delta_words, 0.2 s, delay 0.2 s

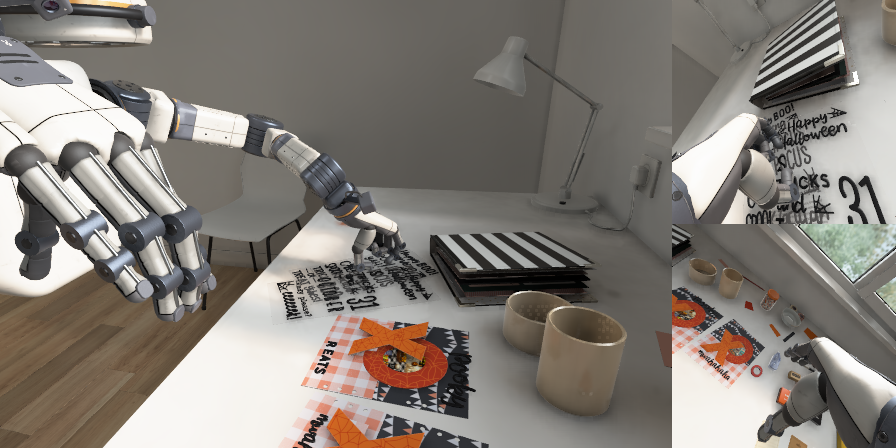R -142 112 232, 0 100 1, 97 0 -25, 96, tips 15 -12 123, 21 106 124, 4 106 125, -13 107 122, -28 104 102. L 72 358 723, 1 100 0, -85 0 -52, 18, tips 17 -24 106, 17 -70 107, 6 -44 74, -10 -40 66, -21 -39 60. Camera 1132, -1 34 94, 100 3 0

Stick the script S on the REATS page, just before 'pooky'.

R right 0 L left 5 down 13 away 24 ccw 2 open 1t500500500i500499500m500500500r500500500l500500500
